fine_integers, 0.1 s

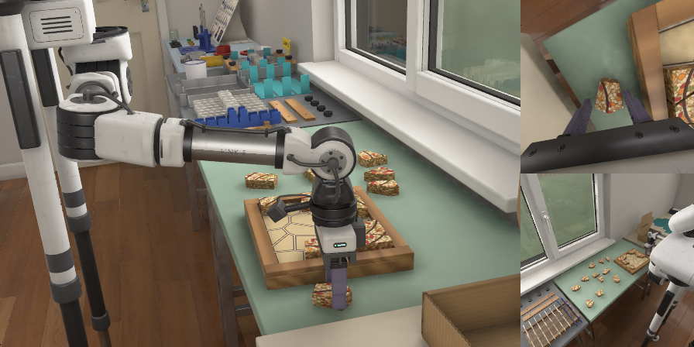R 568 -492 26, 0 -1 -100, 17 99 0, 57. Base. Camera 320 -1262 542, 17 92 -37, 98 -21 -7
56831,-49154,2552,2648,31279,-82,5722,0,0,0

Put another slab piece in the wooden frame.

56782,-49132,2365,2755,31275,-86,5422,2,2,0
